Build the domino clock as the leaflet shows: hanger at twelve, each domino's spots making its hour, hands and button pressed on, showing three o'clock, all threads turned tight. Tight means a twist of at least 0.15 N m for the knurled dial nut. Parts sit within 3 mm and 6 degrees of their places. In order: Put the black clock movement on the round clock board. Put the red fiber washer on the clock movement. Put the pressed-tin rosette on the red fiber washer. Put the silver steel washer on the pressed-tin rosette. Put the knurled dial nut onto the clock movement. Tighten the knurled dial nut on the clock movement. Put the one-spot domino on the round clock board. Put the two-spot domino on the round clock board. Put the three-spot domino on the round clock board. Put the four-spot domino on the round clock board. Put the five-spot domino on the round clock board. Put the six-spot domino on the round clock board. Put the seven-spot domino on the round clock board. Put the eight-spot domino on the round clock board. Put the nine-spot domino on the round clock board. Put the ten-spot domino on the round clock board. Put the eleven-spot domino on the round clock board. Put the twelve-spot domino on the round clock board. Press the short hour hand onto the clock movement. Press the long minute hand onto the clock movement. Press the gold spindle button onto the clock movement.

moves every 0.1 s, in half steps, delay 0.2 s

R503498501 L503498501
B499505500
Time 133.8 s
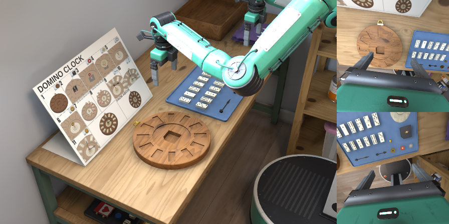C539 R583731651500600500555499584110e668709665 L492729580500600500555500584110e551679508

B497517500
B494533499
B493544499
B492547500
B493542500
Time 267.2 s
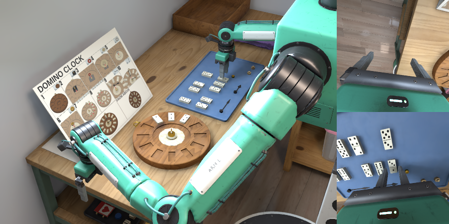C539 R556778654500600500549500587031e645710629 L439761475500600500549500587110e503710408

hold
hold
hold
R501498497
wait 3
R502502499
R502508499
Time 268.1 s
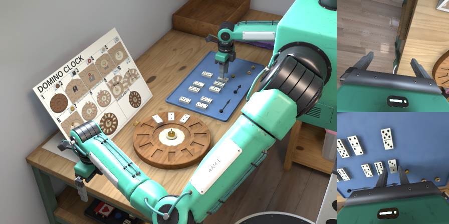C539 R556778654500600500549500587031e645710629 L439761475500600500549500587110e503710408

R502518499
R502526499
R502522499
R502514499
hold
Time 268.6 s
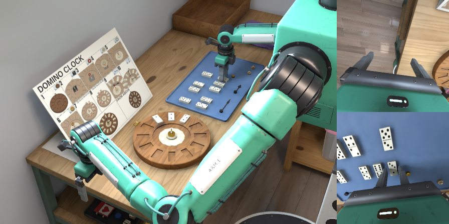C539 R556783654500600500549500587031e644711628 L439761475500600500549500587110e503710408

R502502499500500500484
hold
hold
hold
R502496499
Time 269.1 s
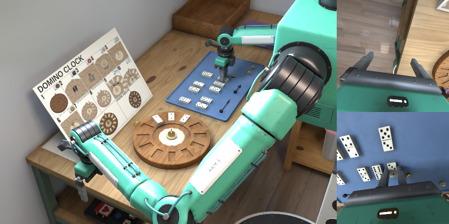C539 R556784654500600500549500587023e644712627 L439761475500600500549500587110e503710408

R502486499
R502472499501500502490
R500446496500502500500
R497424488500508500500
R488422470500520500500
R481438448500536500500
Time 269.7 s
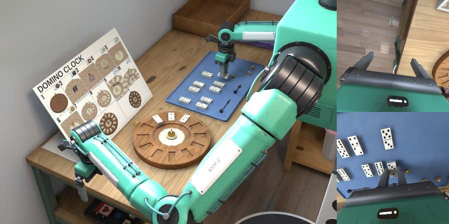C539 R556776654500600500550500586023e645710628 L439761475500600500549500587110e503710408

R469464420500554500500
R462486401500568500500
R458496387497576499500
R456498384498580501500
R452498382500584500500
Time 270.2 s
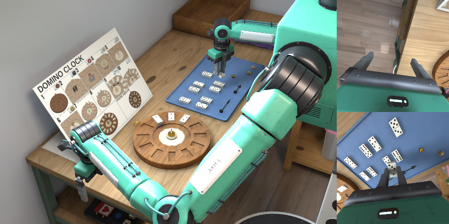C539 R548766635500600500583500556023e642716624 L439761475500600500549500587110e503710408

R452498382500584500500
R453498383500582500500
R456498384500582500500
R454498382500582500500
R457502386500582500500e440534386
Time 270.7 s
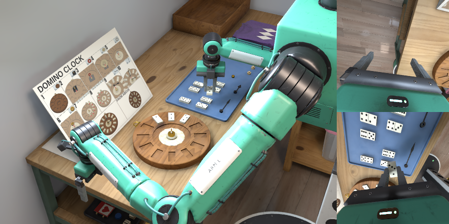C539 R535765604500600500599500484023e627733601 L439761475500600500549500587110e503710408

R456510388500580500500e447526385
R460518398500572500500e455516387
R467528417501558502500e468510404
R479534440501542502500e484504432
R490534466500526500500
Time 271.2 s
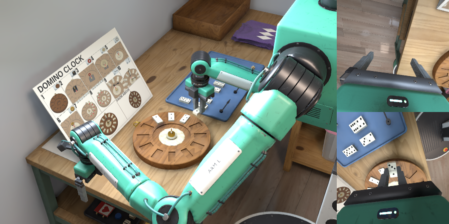C539 R523768575501600500565499424023e612742570 L438761475500600500549500587110e503710408

R496526486498512501500
R501516497
R502506499
hold
hold
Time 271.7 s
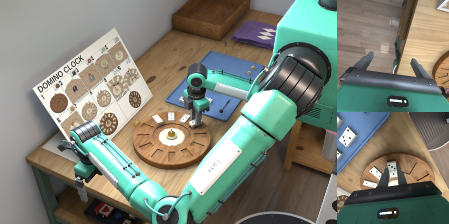C539 R520775569500600500552500414023e611742560 L439761475500600500549500587110e503710408

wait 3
R502498503
hold
R504498502500502500500
hold
hold
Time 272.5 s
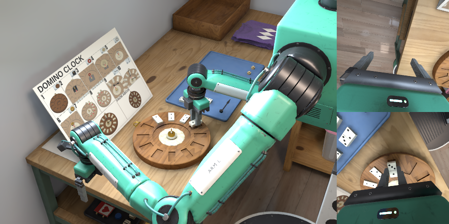C539 R520775569500600500552500414023e611742560 L438761475500600500549500587110e503710408

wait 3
R501504502
R501508502
R503510501
R503510501
R503506501
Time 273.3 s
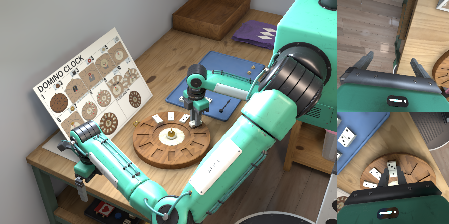C539 R520777569500600500551500414023e611742560 L438761475500600500549500587110e503710408

R503504501
hold
R503504501
R503506501
R503506501
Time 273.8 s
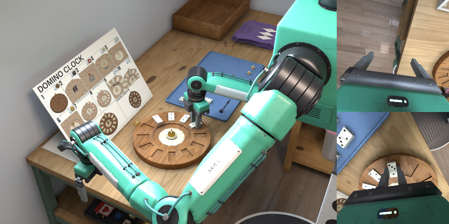C539 R521779569500600500551500414023e612743560 L438761475500600500549500587110e503710408

R501504502
hold
hold
hold
R502500499500500500510
R502500499500500500508
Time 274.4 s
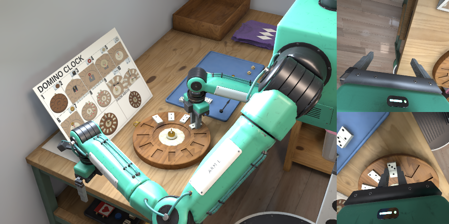C539 R521780569500600500551500414023e612743560 L439761475500600500549500587110e503710408

hold
R503498501
R503490501
R503480501
R501462502500498500500
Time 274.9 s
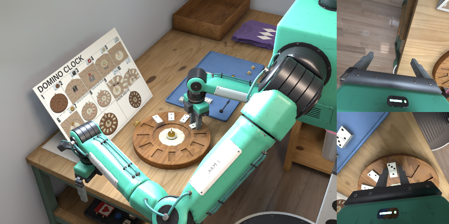C539 R521780569500600500551500414031e612743559 L438761475500600500549500587110e503710408

R502438503500494500500e483496515
R504434510501486502500e484496527
R507454519500472500500e491496539
R511476529500454500500e497494556
R510490539500438500500e506492574
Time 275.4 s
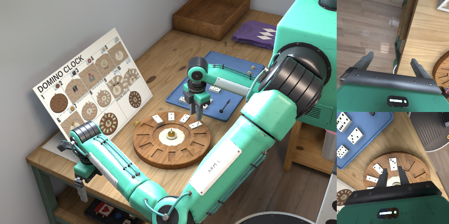C539 R521768570500600500557500418031e610742562 L438761475500600500549500587110e503710408

R513498546500428500500e511488585
R513500551500422500500e511482590
R515500550500418500500e514476590
R515498550500418500500e513472589
R513498551500418500500e514470586
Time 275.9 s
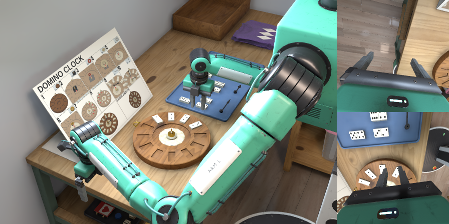C539 R523766582500600501594500467031e612739581 L438761475500600500549500587110e503710408

R513498551497418499500e514466583
R513500551497418499500
R515504550500420500500
R515512550500420500503
R513524546500424500500
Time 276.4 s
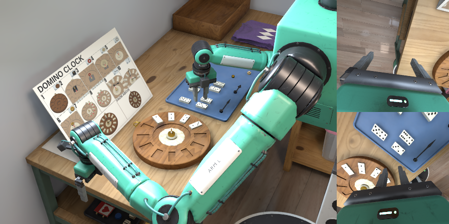C539 R526766595500600500591500541031e617731604 L438761475500600500549500587110e503710408

R509534541500434500500
R510542531498448501500
R508540521498466501500
R505532511500482500500
R502522503
